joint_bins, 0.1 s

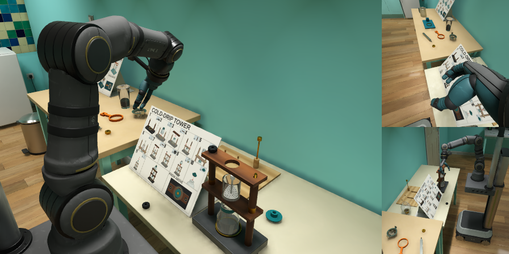R joints -2 5 24 99 31 67 -18, 353 262 405, -55 15 -82, 65 70 -31, 48, tips 12 9 104, 18 70 105, 4 70 106. Torso joints 569. Base. Camera -42 -431 708, 59 68 -44, 75 -66 -1

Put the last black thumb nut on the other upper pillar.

135 138 136 134 131 118 102 152 128 128 128 128 128 128 128 128 128 128 128 128 128
